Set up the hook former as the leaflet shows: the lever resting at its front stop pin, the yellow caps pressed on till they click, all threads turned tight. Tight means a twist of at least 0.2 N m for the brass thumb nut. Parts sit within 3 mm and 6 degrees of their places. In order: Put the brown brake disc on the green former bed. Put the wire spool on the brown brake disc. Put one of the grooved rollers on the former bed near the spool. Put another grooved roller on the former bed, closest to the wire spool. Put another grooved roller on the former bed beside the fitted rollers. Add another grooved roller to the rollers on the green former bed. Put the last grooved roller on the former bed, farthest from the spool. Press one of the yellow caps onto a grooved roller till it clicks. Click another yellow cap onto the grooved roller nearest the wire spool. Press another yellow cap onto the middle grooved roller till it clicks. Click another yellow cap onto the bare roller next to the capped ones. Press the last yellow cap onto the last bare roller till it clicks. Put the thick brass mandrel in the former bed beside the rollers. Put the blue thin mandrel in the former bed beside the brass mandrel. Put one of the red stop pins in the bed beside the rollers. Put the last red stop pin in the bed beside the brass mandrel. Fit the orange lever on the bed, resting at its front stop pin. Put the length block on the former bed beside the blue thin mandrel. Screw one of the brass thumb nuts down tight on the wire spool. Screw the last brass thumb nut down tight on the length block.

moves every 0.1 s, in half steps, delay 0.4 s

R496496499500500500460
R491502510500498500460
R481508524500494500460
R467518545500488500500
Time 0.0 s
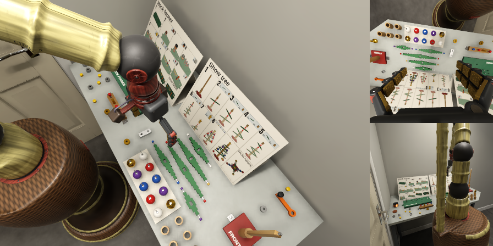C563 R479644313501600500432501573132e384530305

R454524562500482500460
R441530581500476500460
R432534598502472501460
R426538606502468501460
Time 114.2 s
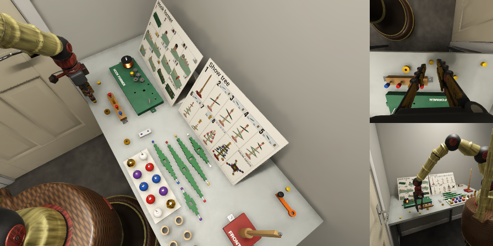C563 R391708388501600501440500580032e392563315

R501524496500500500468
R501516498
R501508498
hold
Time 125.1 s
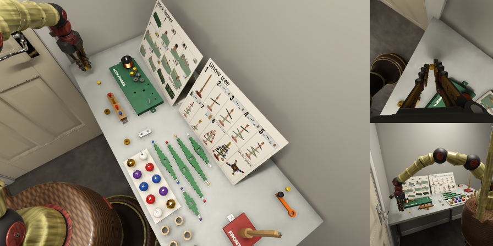C563 R382703427500600502540499592013e388582334

R619498489501510498500
R619502489501510498500
R617506491500508500500
R602508491500508500500
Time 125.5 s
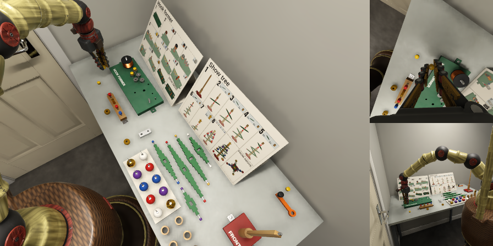C563 R407700426500600501545499589013e401580333

R585510492501506498500
R562512494501504498500
R543512495501502498500
R524510496501502498500
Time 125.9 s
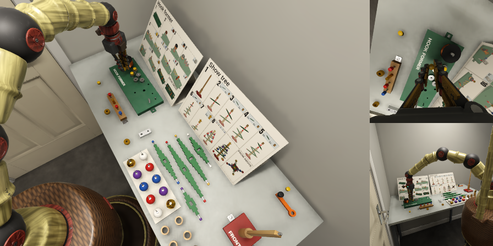C563 R431702424499600501551500586013e413582333

R507506496
hold
hold
hold
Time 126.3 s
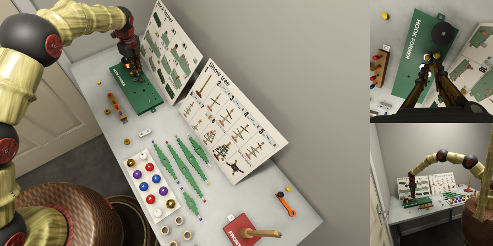C563 R442706424500600501553500585013e418585333

hold
R501496498
hold
hold
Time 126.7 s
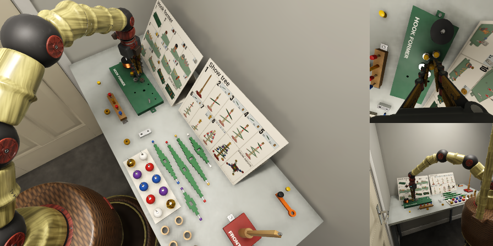C563 R442706424500600501553499585013e418585333

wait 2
R501500496
R501504496
R501506496
R501506498
R501506498
R499506496
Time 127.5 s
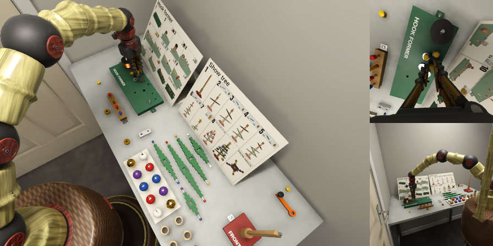C563 R442707424500600501553499585013e418586333

R499508496
R499510496
R501504498
R501504498
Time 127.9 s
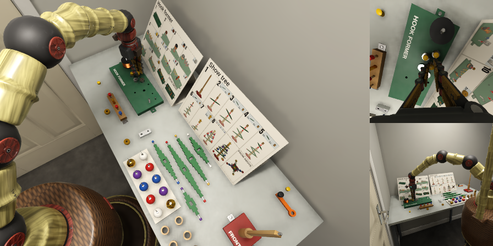C563 R442708424500600501553499585013e418587334

R501506498
R501508498
hold
hold
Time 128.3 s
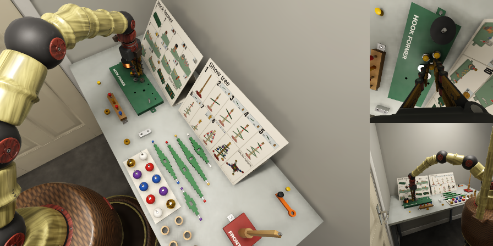C563 R442709424500600501553499585013e418588334

R501504498
R501502498502500501510
R501500498502500501506
hold
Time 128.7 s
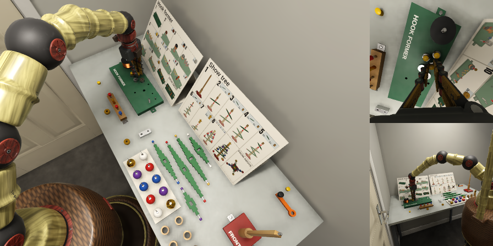C563 R442709424500600501553499585013e419588335

hold
R499492496
R500474494
R497456495501498498512
R483454493500492500500
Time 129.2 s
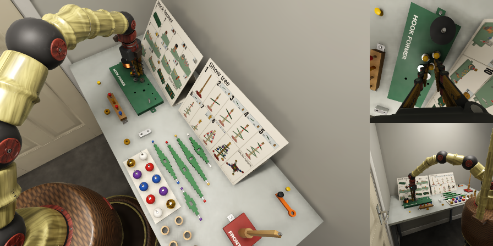C563 R442710424500600501553499585023e419588334

R465466490500484500500
R443480488500474500500
R425486488500464500500
R403494482500454500500
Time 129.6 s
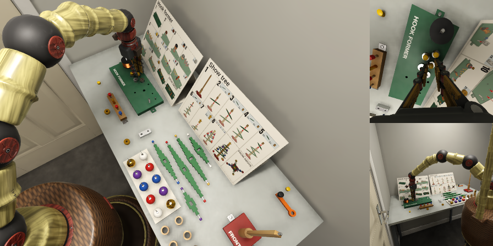C563 R441705424500600501552499585020e417584332

R388500477500446500500
R380504477500444500500
R382508478500444500500
R398510480500450500500
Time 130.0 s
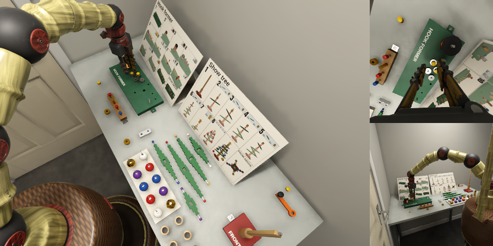C563 R428702422500600501533499594032e409578330

R416512481498458501500
R437512487499470502500
R455512490499478502500
R477508494
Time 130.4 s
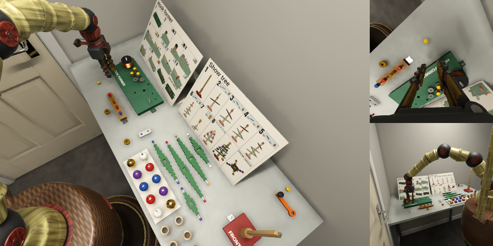C563 R403703418501600502493498600032e397575329

R493504496
hold
hold
R501496498
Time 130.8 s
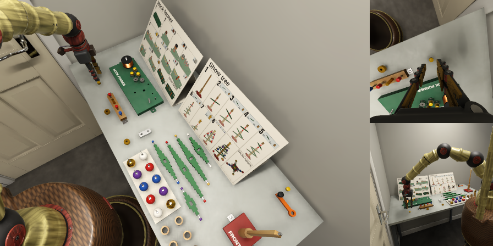C563 R391707416500600501472499596032e392576329

hold
R501498498
R499506498
R499514496
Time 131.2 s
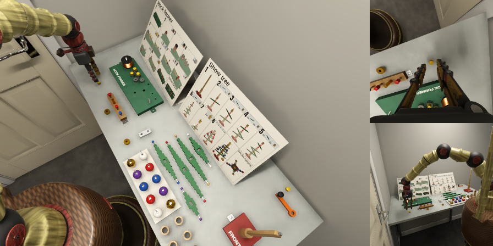C563 R391708416500600501472499596032e392576329

R499524496
R501526496
R499528496
R499522496502498501468
R499516496
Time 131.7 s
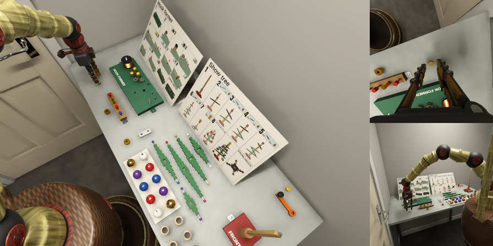C563 R391711416500600501472499596032e392578330

R501508496
R501502496
hold
hold
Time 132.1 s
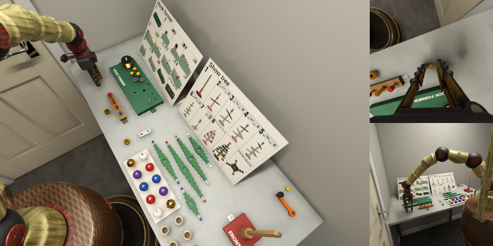C563 R390717416500600501471499596032e392581332

hold
hold
hold
R499480498
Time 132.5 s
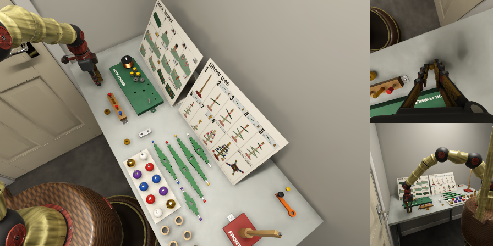C563 R391717415500600501471499596015e392582332

R502464499500498500500
R515448498501488498500
R532444496498474499500
R554444498500456500500
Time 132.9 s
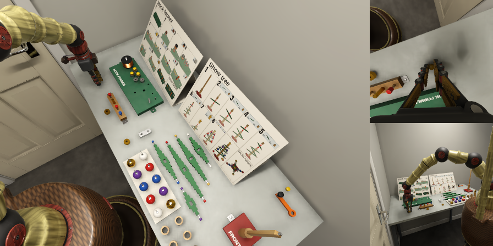C563 R391717415500600501471499596014e392581332

R572450501500440500500
R593464501500424500500
R606478500498410499500
R614492500499404498500
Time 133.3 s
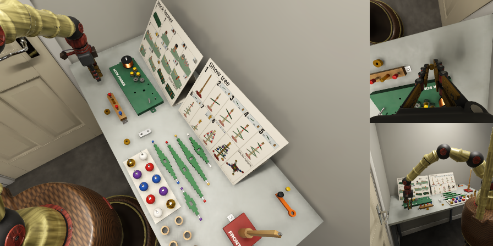C563 R397706415500600501454499589013e395575328

R612500500501404498500
R598506498501416498500
R581508500502430499500
R559512498501446498500
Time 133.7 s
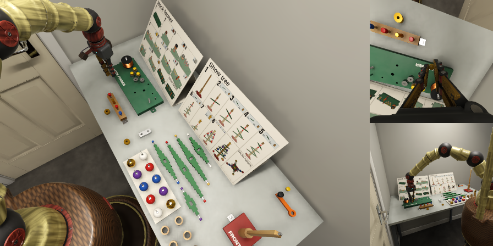C563 R418701416500600501411499546013e406575328

R542510499501462498500
R523508498501480498500
R507506496
hold
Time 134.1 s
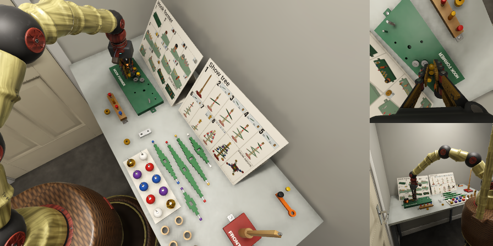C563 R436704416499600501400499495013e415578329

hold
hold
hold
hold
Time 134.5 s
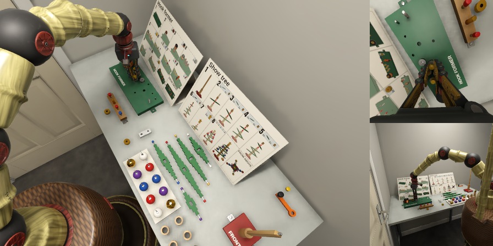C563 R439706416500600501401500486013e417580329

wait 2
R499498498
R499500498
R499504498
R501506496
R501508496
